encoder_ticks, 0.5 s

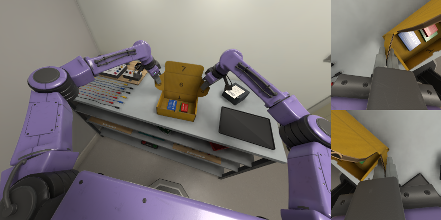R joints 87 25 102 67 -66 -95 20, 661 -90 1027, 22 26 -94, 76 -65 0, 6. L joints 105 36 73 73 -50 -78 8, 656 179 1028, 24 -25 -94, -73 -68 0, 6. Torso joints 768. Base. Head 13 53. Camera 123 16 1476, 59 13 -80, 22 -98 0
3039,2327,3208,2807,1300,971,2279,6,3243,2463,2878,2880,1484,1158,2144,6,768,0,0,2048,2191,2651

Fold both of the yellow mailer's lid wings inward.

3066,2349,3148,2923,1200,1007,2631,0,3317,2465,2790,2994,1379,1238,2472,0,768,0,0,2048,2190,2650
